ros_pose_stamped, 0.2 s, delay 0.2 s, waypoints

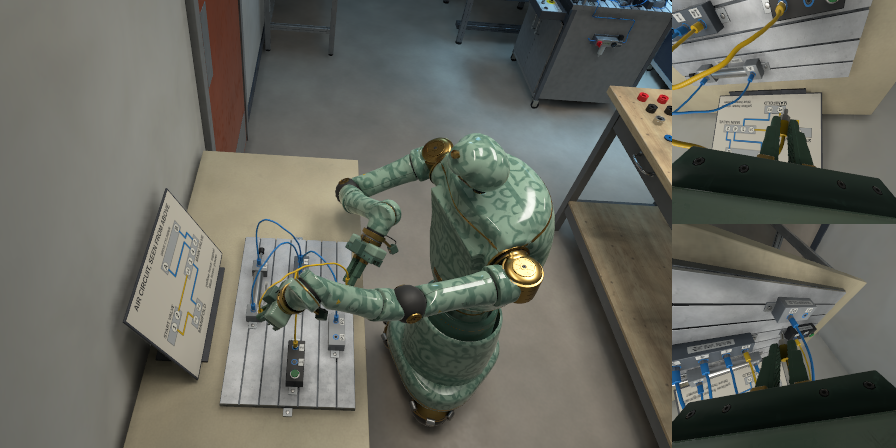R 498 49 140, 58 46 -67, -33 89 32, 12. L 764 160 242, 41 -37 -83, 64 77 -2, 12. Base. Camera 882 832 1324, -26 -62 -74, -95 30 8
right_pose: {position: {x: 0.4978, y: 0.0489, z: 0.1397}, orientation: {x: -0.099, y: 0.908, z: 0.216, w: 0.345}}
right_gripper: {position: 0.0116}
left_pose: {position: {x: 0.7644, y: 0.1603, z: 0.2418}, orientation: {x: 0.323, y: 0.902, z: -0.108, w: 0.267}}
left_gripper: {position: 0.0116}
base: {forward: 0.0000, left: 0.0000, turn_left: 0.000}

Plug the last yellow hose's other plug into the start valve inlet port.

right_pose: {position: {x: 0.4968, y: 0.0481, z: 0.1397}, orientation: {x: -0.099, y: 0.908, z: 0.217, w: 0.346}}
right_gripper: {position: 0.0000}
left_pose: {position: {x: 0.7635, y: 0.1589, z: 0.2429}, orientation: {x: 0.326, y: 0.902, z: -0.106, w: 0.265}}
left_gripper: {position: 0.0003}
base: {forward: -0.0036, left: 0.0721, turn_left: 0.003}
